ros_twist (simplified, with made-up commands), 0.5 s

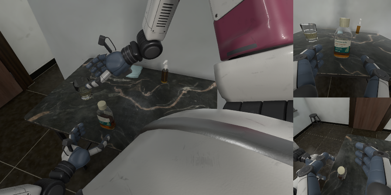R 544 -265 280, 61 61 -50, 71 -71 0, 71, tips 0 -45 145, 23 43 147, 0 43 147, -23 43 147. L 491 -175 70, 39 -90 -17, -92 -40 0, 101, tips 0 60 145, 23 -59 146, 0 -59 146, -23 -59 146. Camera 106 -61 620, 47 -53 -71, -75 -66 0

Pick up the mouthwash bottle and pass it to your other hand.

right_twist: {linear: {x: 0.000, y: 0.000, z: 0.000}, angular: {x: 0.00, y: 0.00, z: 0.00}}
right_gripper: {position: 0.072}
right_thumb: {thumb_x: 0.000, thumb_y: 0.000, thumb_z: 0.000}
right_index: {index_x: 0.000, index_y: 0.000, index_z: 0.000}
right_middle: {middle_x: 0.000, middle_y: 0.000, middle_z: 0.000}
right_ring: {ring_x: 0.000, ring_y: 0.000, ring_z: 0.000}
left_twist: {linear: {x: 0.039, y: -0.087, z: -0.043}, angular: {x: 0.00, y: 0.00, z: -0.08}}
left_gripper: {position: 0.094}
left_thumb: {thumb_x: 0.000, thumb_y: -0.013, thumb_z: 0.001}
left_index: {index_x: 0.000, index_y: 0.010, index_z: 0.000}
left_middle: {middle_x: 0.000, middle_y: 0.010, middle_z: 0.000}
left_ring: {ring_x: 0.000, ring_y: 0.010, ring_z: 0.000}
